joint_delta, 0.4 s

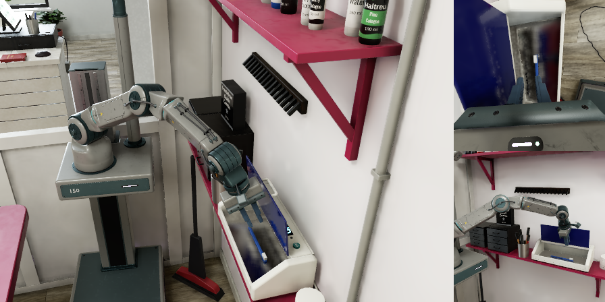R joints -46 55 -19 52 35 63 18, 598 506 160, 4 38 -92, 11 -92 -37, 21. Torso joints 582. Camera 1518 269 944, -85 14 -51, 16 99 1

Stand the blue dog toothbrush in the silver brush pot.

R549593543423530505470500
